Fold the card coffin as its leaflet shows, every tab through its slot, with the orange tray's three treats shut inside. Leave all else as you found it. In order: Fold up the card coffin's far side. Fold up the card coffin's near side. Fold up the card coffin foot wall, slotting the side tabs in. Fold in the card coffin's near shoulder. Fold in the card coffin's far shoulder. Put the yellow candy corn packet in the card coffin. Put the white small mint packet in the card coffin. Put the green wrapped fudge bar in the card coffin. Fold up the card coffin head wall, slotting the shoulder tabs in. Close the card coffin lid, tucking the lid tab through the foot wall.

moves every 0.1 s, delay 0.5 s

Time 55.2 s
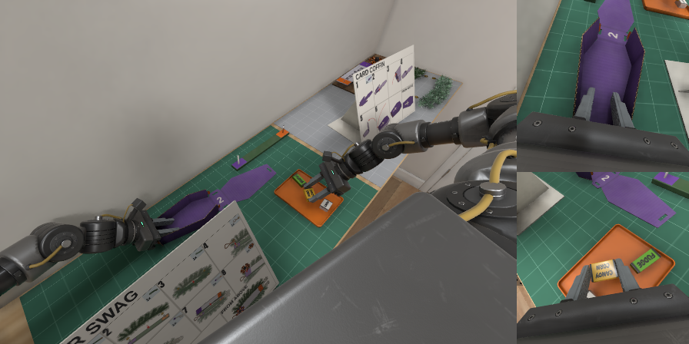C552 R540661355434575488483500598045e621566332 L432671331557569544561500421030e371599247 E469551

R433484492499490502500e452508533
R432486492499489501500e445507533
R432490492500489500500
R432495491500489499500
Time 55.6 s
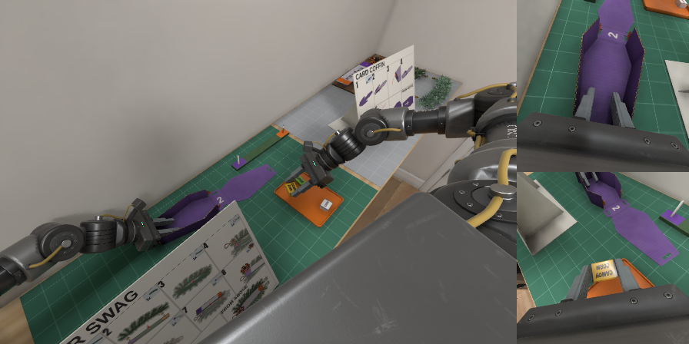C552 R521650353433572481473500596045e616567337 L432671331557569544561500421030e371599247 E469551

R432499490501490499500
R433503490501491498500
R436508489502492498500
R441512489502493498500
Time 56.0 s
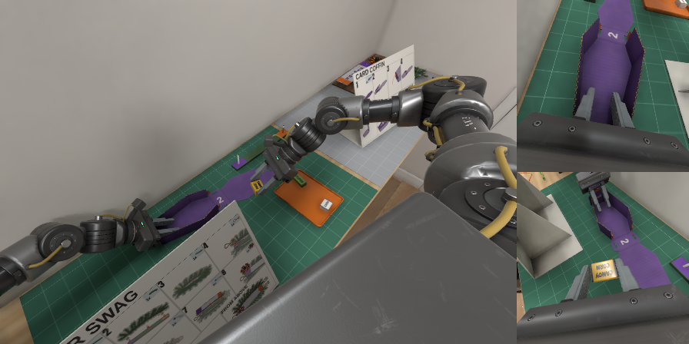C552 R494643350435570470458501591045e597571349 L432671331557569544561500421030e371599247 E469551

R451514490502494498500
R461513492502496498500
R473510495501498499500
R483507497501499499500
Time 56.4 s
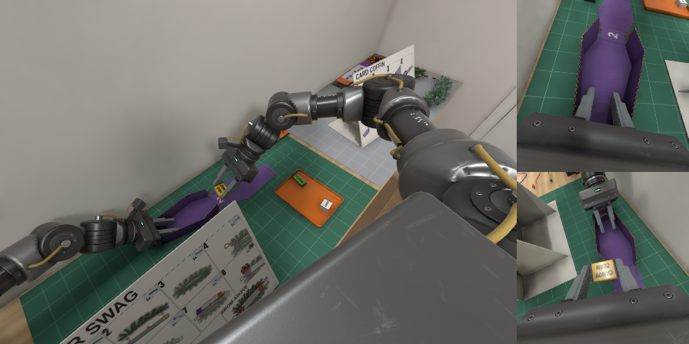C552 R467643346441571462446501584045e569574359 L432671331557569544561500421030e371599247 E469551

R492504500
R497502501500500500500
hold
hold
